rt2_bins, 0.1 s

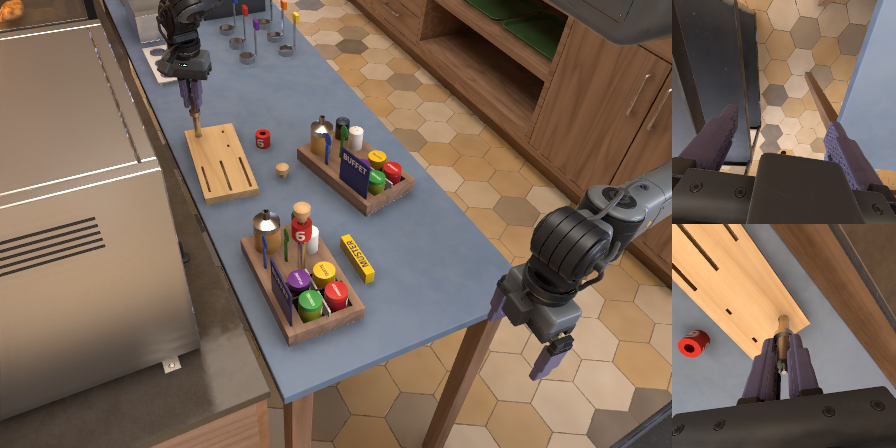R 551 -545 119, 0 0 -100, 89 -46 0, 14. L 255 298 179, 0 0 -100, 0 -100 0, 94. Base. Camera 698 591 851, -30 -64 -71, -92 38 5

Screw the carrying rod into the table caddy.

0 128 128 132 128 128 128 255 128 128 128 128 128 128 0 128 128 128
